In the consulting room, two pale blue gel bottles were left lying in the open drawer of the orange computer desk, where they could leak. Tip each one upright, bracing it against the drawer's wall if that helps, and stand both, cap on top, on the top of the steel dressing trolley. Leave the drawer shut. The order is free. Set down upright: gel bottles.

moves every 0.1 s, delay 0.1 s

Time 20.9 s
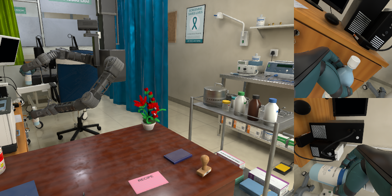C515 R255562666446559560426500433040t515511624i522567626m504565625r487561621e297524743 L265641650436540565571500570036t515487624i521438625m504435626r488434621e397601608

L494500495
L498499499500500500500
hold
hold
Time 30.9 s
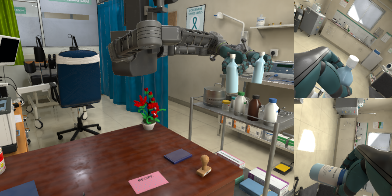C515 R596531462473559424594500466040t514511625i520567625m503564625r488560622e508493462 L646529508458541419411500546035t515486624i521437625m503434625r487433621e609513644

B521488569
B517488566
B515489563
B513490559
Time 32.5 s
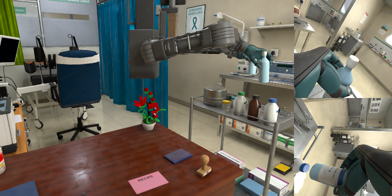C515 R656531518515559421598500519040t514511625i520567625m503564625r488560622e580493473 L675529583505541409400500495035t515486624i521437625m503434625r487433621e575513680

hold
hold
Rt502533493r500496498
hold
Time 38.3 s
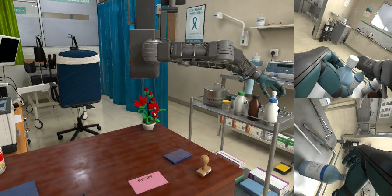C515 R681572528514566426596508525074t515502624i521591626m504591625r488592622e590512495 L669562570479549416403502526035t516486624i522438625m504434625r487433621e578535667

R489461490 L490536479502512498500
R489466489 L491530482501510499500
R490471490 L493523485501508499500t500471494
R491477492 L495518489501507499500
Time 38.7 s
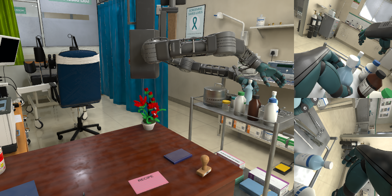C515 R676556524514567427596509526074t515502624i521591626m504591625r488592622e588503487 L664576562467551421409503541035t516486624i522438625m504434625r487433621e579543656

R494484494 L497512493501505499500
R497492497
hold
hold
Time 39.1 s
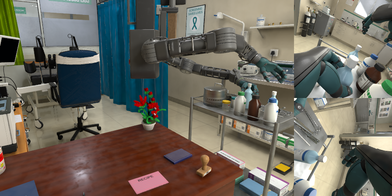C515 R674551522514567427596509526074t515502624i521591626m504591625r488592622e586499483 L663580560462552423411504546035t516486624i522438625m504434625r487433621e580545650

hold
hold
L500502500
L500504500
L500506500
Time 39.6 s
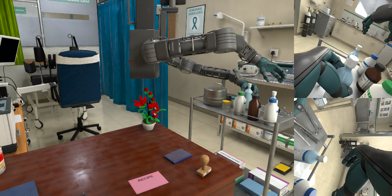C515 R674551522513567427596509526074t515502624i521591626m504591625r488592622e586499483 L663580560463552423411504546035t516486624i522438625m504434625r487433621e580545650

L500506500
R500500500501500500500 L501506500
L501506500
L500506500
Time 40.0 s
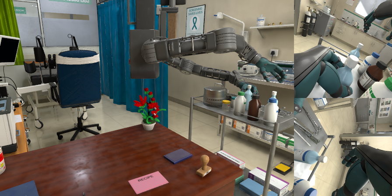C515 R674551522513567427596509526074t515502624i521591626m504591625r488592622e586499483 L663583560463552423411504546035t516486624i522438625m504434625r487433621e580546649

L500506500
L500506501
L500499501
L499499501
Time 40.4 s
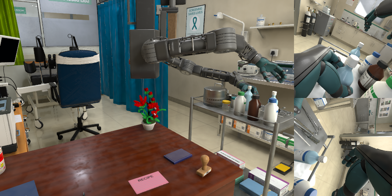C515 R674551522513567427596509526074t515502624i521591626m504591625r488592622e586499482 L663584560463552423411504546035t517486624i522438625m504434625r487434621e580547647

hold
hold
hold
hold
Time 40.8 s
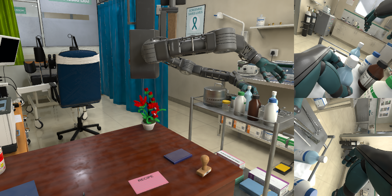C515 R674551522513567427596509526074t515502624i521591626m504591625r488592622e586499482 L663584560463552423411504546035t516486624i522438625m504434625r487434621e580547648

Lt500482498i499509497m500507498
Lt500497500i500502500m500501500r500501500
Lt500502500i500498500m500498500r500498500
Lt500503500i500496500m500496500r500496500
Lt500505500i500489500m500490500r500489500
Lt499517499i500471499m500479500r500478500
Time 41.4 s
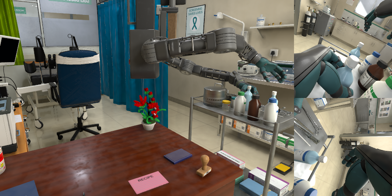C515 R674551522513567427596509526074t515502624i521591626m504591625r488592622e586499482 L663584560463552423411504546042t516490624i522435626m504431625r487431621e580547648

Lt499515499i499475499m500479500r500480501
Lt499508500i499484499m500486500r500486500
Lt500497500
Lt500494500
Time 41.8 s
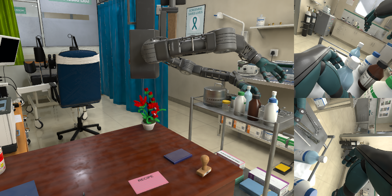C515 R674551522513567427596509526074t515502624i521591626m504591625r488592622e586499482 L663584560463552423411504546079t515504624i521409625m504409625r487409622e580547648

Lt500495500
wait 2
L500499501
L501496502
L503487507
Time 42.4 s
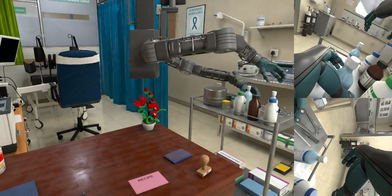C515 R674551522513567427596509526074t515502624i521591626m504591625r488592622e586499482 L663584560463552423411504546074t515498624i521409625m504409625r487408621e580547648

L506477511
L508467517499500499500
L509461520
L509459521
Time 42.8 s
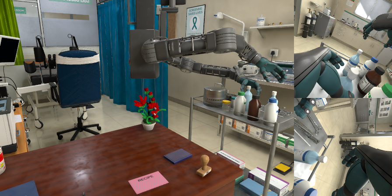C515 R674551522513567427596509526074t515502624i521591626m504591625r488592622e586499482 L666574565463552423411505546074t515498624i521409625m504409625r487408621e580544651

L509461520499500499500e504480513
L509466518
L507471516499499499500
L506475512
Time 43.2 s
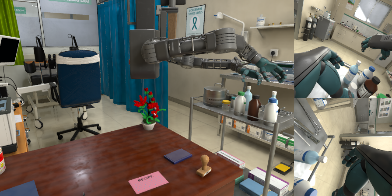C515 R674551522513567427596509526074t515502624i521591626m504591625r488592622e586499482 L669559573464552423411506546074t515498624i521409625m504409625r487408621e582536657

L504482509499500499500
L502490504
hold
hold
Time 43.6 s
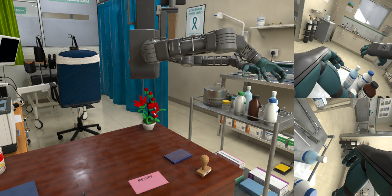C515 R674551522513567427596509526074t515502624i521591626m504591625r488592622e586499482 L671553576465552422411508545074t515498624i521409625m504409625r487408621e582533658

hold
hold
hold
hold
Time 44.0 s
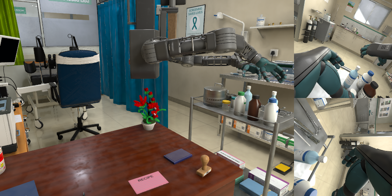C515 R674551522513567427596509526074t515502624i521591626m504591625r488592622e586499482 L671553576465552422411508545074t515498624i521409625m504409625r487408621e582533658

hold
hold
hold
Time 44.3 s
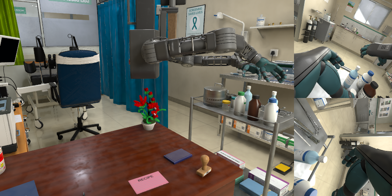C515 R674551522513567427596509526074t515502624i521591626m504591625r488592622e586499482 L671553576465552422411508545074t515498624i521409625m504409625r487408621e582533658

hold
hold
hold
hold
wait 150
done
